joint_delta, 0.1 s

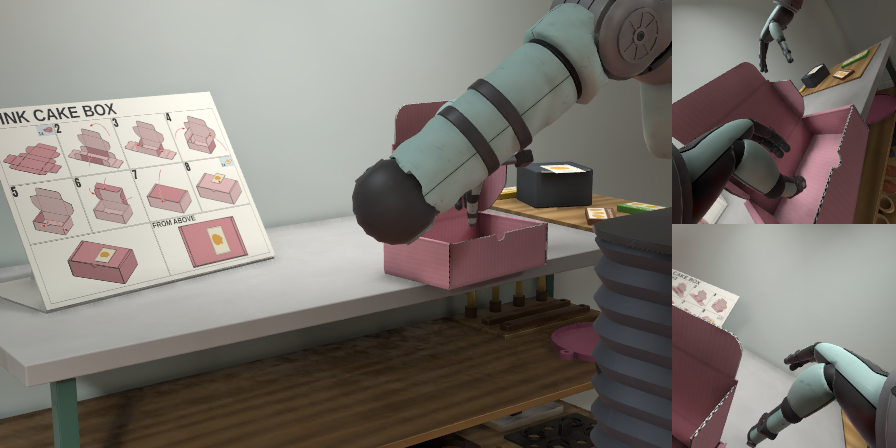R joints 59 52 -50 122 48 -70 103, 520 -48 215, 23 48 -84, 95 8 31, 81, tips 13 -11 103, 18 89 104, 3 89 105. L joints 19 55 -33 137 43 -61 56, 403 127 101, 20 -28 -94, -82 47 -32, 36, tips 13 -16 104, 17 -64 105, 3 -65 105. Torso joints 236. Base. Camera -718 1144 385, 81 -56 -20, -57 -82 -2

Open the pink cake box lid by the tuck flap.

R519479491502493447517500t500500500i500500500m500501501 L515556487502523555418502t500503500i500498500m500500500 B500500500
